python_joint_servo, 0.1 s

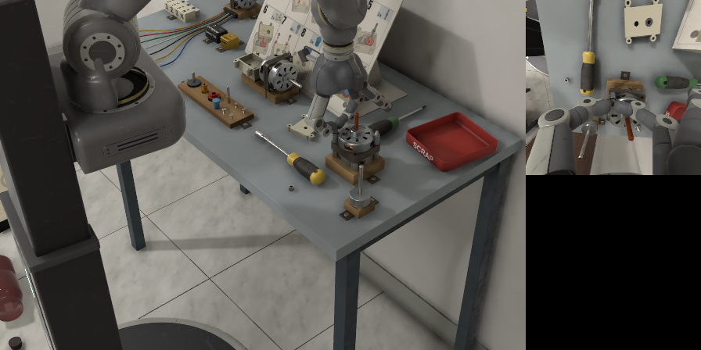R joints 17 38 18 121 -35 28 3, 507 -10 102, 0 0 -100, 98 22 0, 3, tips 0 -15 159, 30 122 159, 0 11 160, -30 123 159. Torso joints 858. Camera -217 -1133 1046, 34 70 -62, 88 -47 -4
arm.servo_j([0.296, 0.671, 0.310, 2.117, -0.604, 0.487, 0.047])
arm.gripper.move(0.003)
arm.move_thumb(0.000, -0.015, 0.159)
arm.move_index(0.030, 0.122, 0.159)
arm.move_middle(0.000, 0.011, 0.160)
arm.move_ring(-0.030, 0.123, 0.159)
torso.move(0.858)

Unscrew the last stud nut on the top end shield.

arm.servo_j([0.391, 0.698, 0.422, 2.117, -0.776, 0.525, -0.294])
arm.gripper.move(0.000)
arm.move_thumb(0.000, -0.012, 0.157)
arm.move_index(0.030, 0.119, 0.162)
arm.move_middle(0.000, 0.006, 0.158)
arm.move_ring(-0.030, 0.121, 0.160)
